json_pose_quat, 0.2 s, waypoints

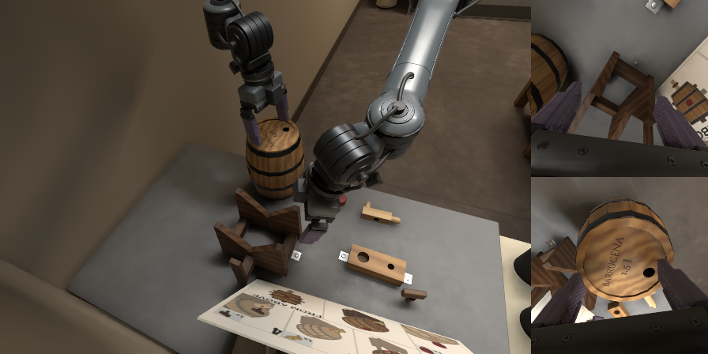R 285 -16 1024, 1 12 -99, -99 12 0, 94. L 425 158 961, 2 -26 -97, 85 51 -12, 94. Base. Camera 703 295 1455, -50 -41 -76, -55 83 -9
{"right": {"position": [0.285, -0.016, 1.024], "rotation": [0.045, -0.664, 0.746, 0.043], "gripper": 0.094}, "left": {"position": [0.425, 0.158, 0.961], "rotation": [0.073, 0.482, 0.866, -0.110], "gripper": 0.094}, "base": [0.000, 0.000, 0.000]}

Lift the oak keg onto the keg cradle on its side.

{"right": {"position": [0.285, -0.048, 1.017], "rotation": [0.085, -0.679, 0.724, 0.084]}, "left": {"position": [0.409, 0.148, 0.962], "rotation": [0.089, 0.611, 0.774, -0.140]}}
